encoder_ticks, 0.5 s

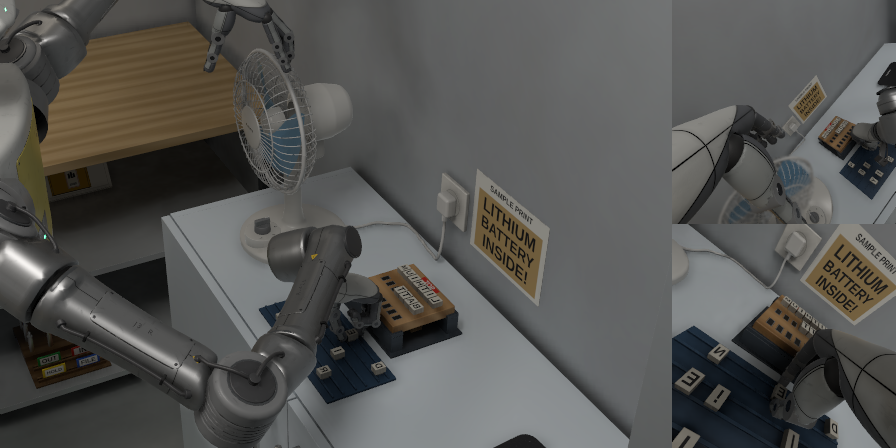R joints 54 37 -55 101 -142 72 -131, 610 -35 825, 0 0 -100, 95 32 0, 8, tips 16 33 134, 17 67 136, 7 47 80, -11 43 71. L joints 103 68 -52 119 -89 101 -107, 465 144 1248, 0 0 -100, -100 0 0, 104, tips 9 10 133, 25 -112 135, 6 -113 135, -11 -113 131. Torso joints 698. Base. Camera 355 -1420 1990, 13 82 -56, 99 -16 1
2660,2473,1417,3192,430,2866,562,8,16,33,134,17,67,136,7,47,80,-11,43,71,3216,2827,1460,3397,1031,3194,833,104,9,10,133,25,-112,135,6,-113,135,-11,-113,131,698,0,0,2048

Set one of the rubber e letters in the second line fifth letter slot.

2666,2476,1420,3196,437,2871,561,0,17,50,129,19,50,130,7,47,76,-11,43,68,3216,2827,1460,3398,1031,3194,833,104,9,10,133,25,-112,135,6,-113,135,-11,-113,131,698,0,0,2048
